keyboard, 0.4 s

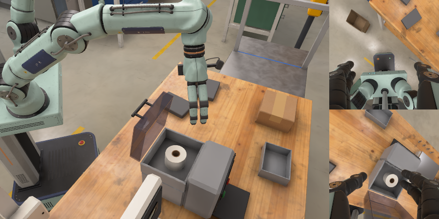R 118 517 550, 12 96 -26, 0 -26 -97, 89, tips 0 -57 176, 15 55 178, -15 55 178. L -266 339 1049, 0 100 0, 31 0 -95, 152, tips 0 92 177, 15 -91 178, -15 -91 178. Camera 805, 2 69 72, 100 -3 0

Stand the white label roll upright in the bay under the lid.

esc
